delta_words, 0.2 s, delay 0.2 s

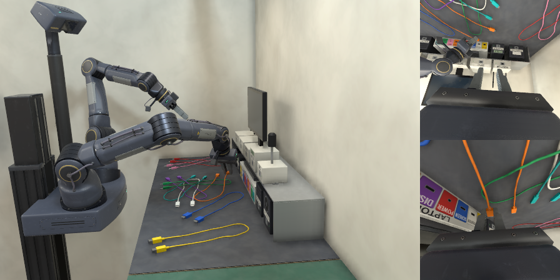R 63 469 1470, 19 86 47, -93 0 37, 15. L -120 229 1546, 70 71 5, -8 0 100, 30. Base. Camera 521, -1 22 98, 100 4 0

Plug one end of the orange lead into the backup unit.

R right 9 up 14 near 92 cw 18 close 15 L right 0 tipaway 0 B500500500
